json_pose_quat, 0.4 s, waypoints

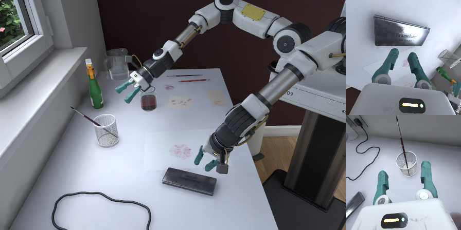R 542 -545 179, 85 -21 -49, -24 -97 0, 72. L 531 -179 77, 21 -41 -89, 39 -80 46, 21. Camera 983 167 635, -57 -60 -56, -71 71 -3
{"right": {"position": [0.542, -0.545, 0.179], "rotation": [0.062, 0.856, -0.105, 0.503], "gripper": 0.072}, "left": {"position": [0.531, -0.179, 0.077], "rotation": [0.230, 0.946, 0.221, 0.056], "gripper": 0.021}}

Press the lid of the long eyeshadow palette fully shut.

{"left": {"position": [0.512, -0.139, 0.131], "rotation": [0.227, 0.947, 0.221, 0.053], "gripper": 0.069}}
